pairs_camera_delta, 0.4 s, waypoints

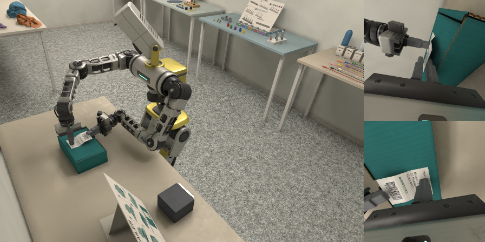R -557 108 1395, -7 81 59, -77 33 -54, 0. L -484 69 1443, -63 47 -61, -3 78 63, 9. Base. Camera 1030, 7 -81 -58

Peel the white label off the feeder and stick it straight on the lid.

R: position x=+0 y=+3 z=+3 rotation rx=+0.1 ry=-0.1 rz=-0.2 grip=+1 | L: position x=+24 y=-13 z=+13 rotation rx=+0.3 ry=+0.6 rz=+0.0 grip=-1 | base forward=+0 left=+0 turn_left=+0.0
